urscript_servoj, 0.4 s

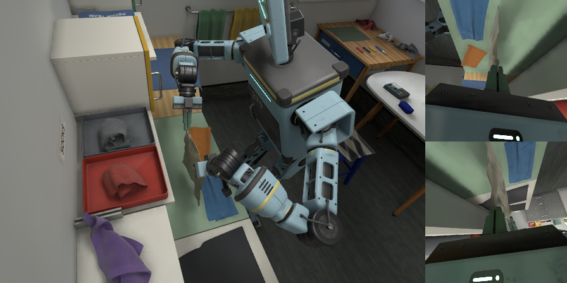R joints 97 38 -72 121 79 -61 1, 439 -7 279, 18 66 -73, -98 19 -7, 2. L joints 82 60 -53 121 95 -76 -37, 442 193 260, 12 -52 -84, 99 -1 14, 2. Torso joints 444. Base. Camera 657 667 1012, -30 -59 -75, -93 35 10
servoj([1.6855, 0.6627, -1.2550, 2.1190, 1.3756, -1.0598, 0.0168]) # right
rq_move(251) # right
servoj([1.4336, 1.0417, -0.9191, 2.1042, 1.6541, -1.3338, -0.6516]) # left
rq_move(251) # left
set_torso([0.444])
set_base([0.000, 0.000, 0.0000])

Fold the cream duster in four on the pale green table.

servoj([1.6560, 0.6536, -1.2724, 2.0815, 1.3921, -1.0136, -0.2113]) # right
rq_move(255) # right
servoj([1.4815, 1.0389, -0.9326, 2.1319, 1.5938, -1.4031, -0.6070]) # left
rq_move(255) # left
